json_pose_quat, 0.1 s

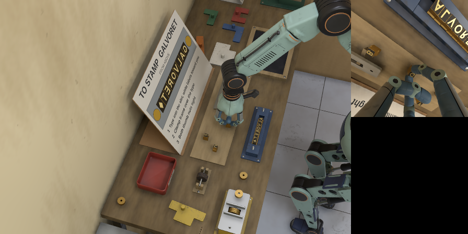R 414 246 33, -1 -1 -100, -31 95 0, 22, tips 0 29 103, 12 6 146, -13 6 147. Base. Camera 90 1174 1422, 29 -50 -81, -88 -48 -2
{"arm": {"position": [0.414, 0.246, 0.033], "rotation": [0.006, 0.155, -0.988, 0.002], "gripper": 0.022, "thumb": [0.000, 0.029, 0.103], "index": [0.012, 0.006, 0.146], "middle": [-0.013, 0.006, 0.147]}, "base": [0.000, 0.000, 0.000]}

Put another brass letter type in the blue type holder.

{"arm": {"gripper": 0.007, "index": [0.004, 0.006, 0.143], "middle": [-0.005, 0.006, 0.143]}}
